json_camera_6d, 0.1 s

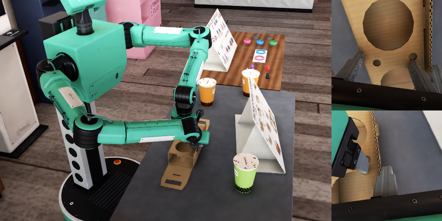R 149 142 1530, 29 36 89, 94 6 -33, 0. L 84 111 1581, 4 84 54, 76 32 -56, 83. Base. Camera 1028, -5 -84 -54
{"right": {"position": [0.149, 0.142, 1.530], "rotation": [0.170, -0.933, 0.318, 0.941, 0.057, -0.335], "gripper": 0.000}, "left": {"position": [0.084, 0.111, 1.581], "rotation": [0.645, -0.434, 0.629, 0.763, 0.322, -0.560], "gripper": 0.083}, "base": [0.000, 0.000, 0.000]}

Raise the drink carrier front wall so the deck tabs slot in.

{"right": {"position": [0.144, 0.144, 1.533], "rotation": [0.170, -0.932, 0.320, 0.943, 0.059, -0.328], "gripper": 0.000}, "left": {"position": [0.085, 0.120, 1.587], "rotation": [0.643, -0.434, 0.631, 0.763, 0.303, -0.571], "gripper": 0.083}, "base": [0.000, 0.000, 0.000]}
